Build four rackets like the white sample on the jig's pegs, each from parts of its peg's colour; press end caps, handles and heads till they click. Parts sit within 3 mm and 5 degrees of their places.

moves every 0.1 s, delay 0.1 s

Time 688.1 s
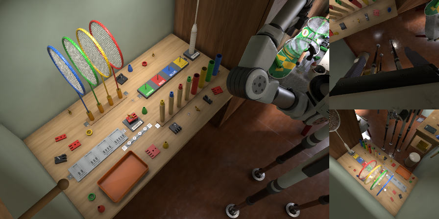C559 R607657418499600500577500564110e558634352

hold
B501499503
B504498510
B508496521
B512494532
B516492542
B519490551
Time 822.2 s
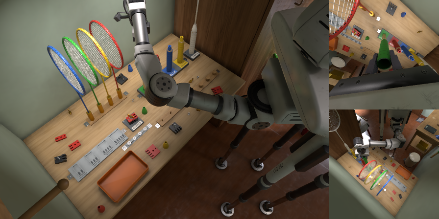C559 R473690445500600500498500600031e496656361

hold
hold
R500512500
R501524500
R500526500
R500518501
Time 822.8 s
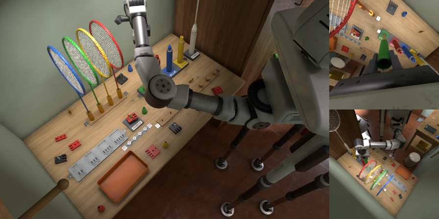C559 R473695445500600500498500600031e495659360

R500513500
R500514500
R500520500
R500528500
R500536500
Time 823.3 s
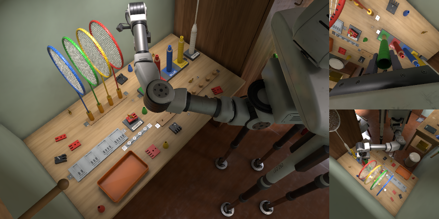C559 R473704445500600500498500600031e494663359

R500542500
R500544500
R500544500
R500542500
R500538500
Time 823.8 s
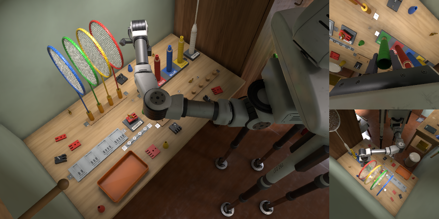C559 R473725445500600500498500600031e492673357

R500530500
R500522500
R500511500
hold
hold
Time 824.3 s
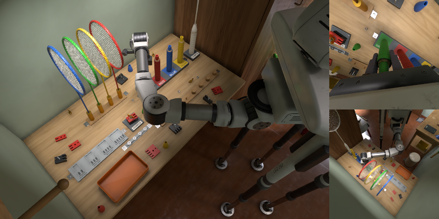C559 R472738445499600500498500600031e492680357

R500503500500500499522
hold
hold
hold
R501502500500500500500
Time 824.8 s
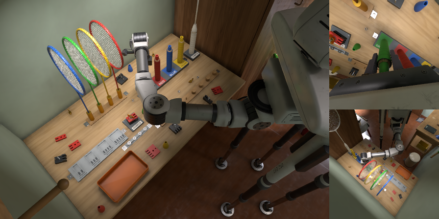C559 R472738445500600500498500600041e492680357

hold
hold
hold
hold
R499496500
R500490500
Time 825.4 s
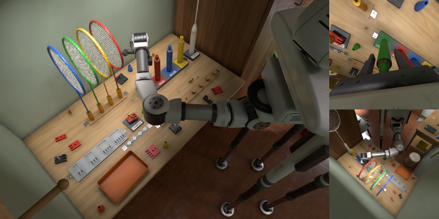C559 R473739445500600500498500600053e492680357

R500479500
R501470499500500501500
R501462498500500502500
R503461495500500503500
R504466489500500503500
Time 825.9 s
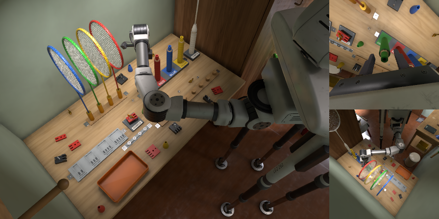C559 R473725444498600500498500600053e492674356

R505476482500500503500
R506491473500500503500e502496473
R506504465499500504500e503503464
R504518460499500504500
R502528459500500503500
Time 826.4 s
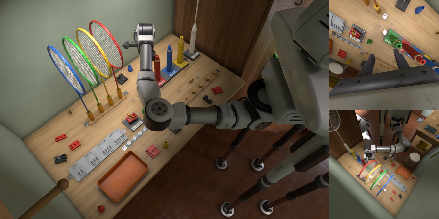C559 R476719432491600500498500600053e494669345

R501537462500500503500
R500544467500500503500
R499547474500500503500
R498548478500500503500
R497545483
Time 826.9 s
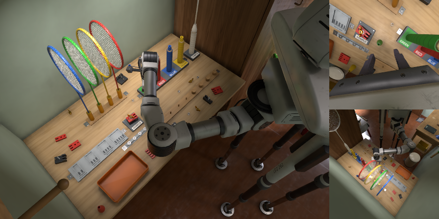C559 R476739415485599500498500600053e497677327

R496541488499500502500
R495534494
R495526497500500501500
R497518499e501513499
R498511500
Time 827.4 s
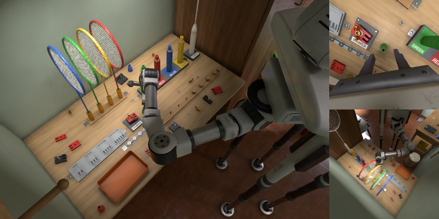C559 R473757410483598499498500600053e498685323

R499506500
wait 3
R500499500
hold
R500499500
hold
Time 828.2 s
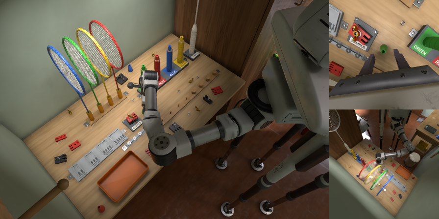C559 R473759410483598499498500600053e498688323

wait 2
R500503500
R500507499
R499513499
R498517499500500501500
R498519499
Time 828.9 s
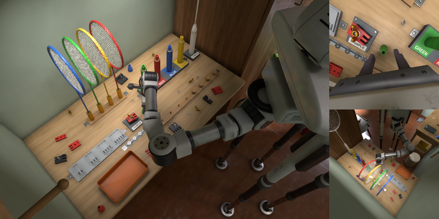C559 R473762410483598499498500600053e499689323

R498518500
R498516499
R498514500
R498511500
R499508500
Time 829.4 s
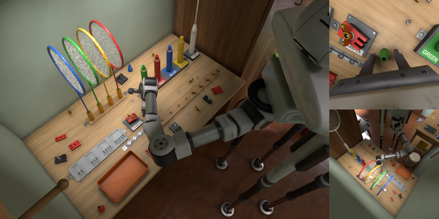C559 R472770410482598499498500600053e499693324

hold
hold
hold
R499500500500500500472
hold
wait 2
